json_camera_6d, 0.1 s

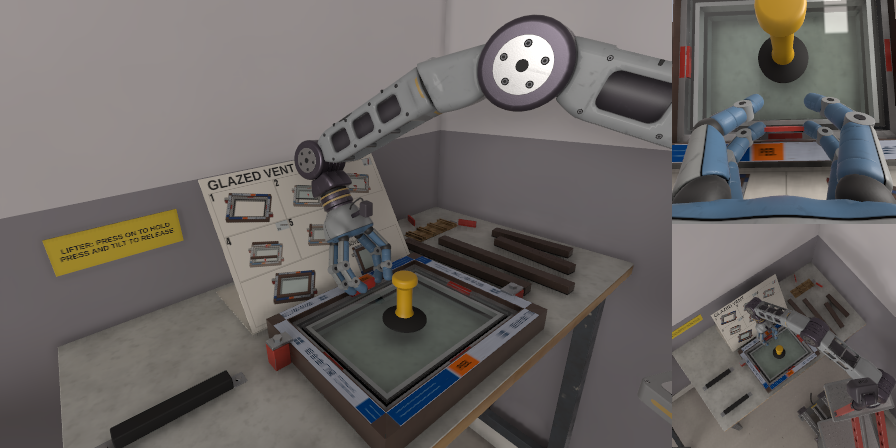R 63 106 695, 37 93 -8, -80 27 -54, 44, tips 19 -30 147, 18 30 147, -18 31 147, -18 -31 147. Base. Camera 429, -6 -93 -37
{"arm": {"position": [0.063, 0.106, 0.695], "rotation": [0.473, -0.263, -0.841, -0.799, 0.274, -0.535], "gripper": 0.044, "thumb": [0.019, -0.030, 0.147], "index": [0.018, 0.030, 0.147], "middle": [-0.018, 0.031, 0.147], "ring": [-0.018, -0.031, 0.147]}, "base": [0.000, 0.000, 0.000]}

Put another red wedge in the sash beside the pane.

{"arm": {"position": [0.060, 0.108, 0.698], "rotation": [0.470, -0.262, -0.843, -0.802, 0.273, -0.532], "gripper": 0.044, "thumb": [0.019, -0.030, 0.147], "index": [0.018, 0.030, 0.147], "middle": [-0.018, 0.020, 0.145], "ring": [-0.018, -0.020, 0.145]}, "base": [0.000, 0.000, 0.000]}
